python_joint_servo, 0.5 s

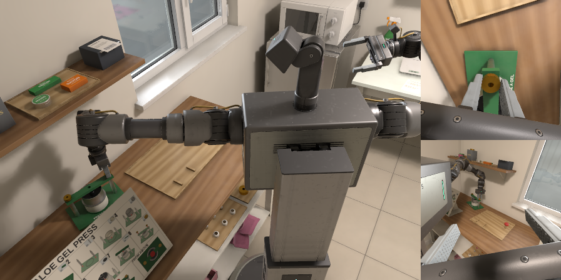R joints 49 66 -7 126 -47 49 -107, 374 -236 556, -4 99 -15, 92 10 38, 110. L joints 47 101 -77 82 -61 11 -165, 225 753 148, 0 0 -100, -87 -49 0, 29. Torso joints 846. Base. Camera -723 218 1156, 74 6 -66, 2 -100 -7
right.servo_j([0.852, 1.153, -0.118, 2.196, -0.822, 0.861, -1.862])
right.gripper.move(0.110)
left.servo_j([0.816, 1.761, -1.343, 1.437, -1.070, 0.196, -2.887])
left.gripper.move(0.029)
torso.move(0.846)
base.move(0.000, 0.000, 0.000)

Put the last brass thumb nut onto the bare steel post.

right.servo_j([0.850, 1.154, -0.117, 2.196, -0.821, 0.863, -1.862])
left.servo_j([0.814, 1.761, -1.351, 1.442, -1.060, 0.195, -2.884])
left.gripper.move(0.042)
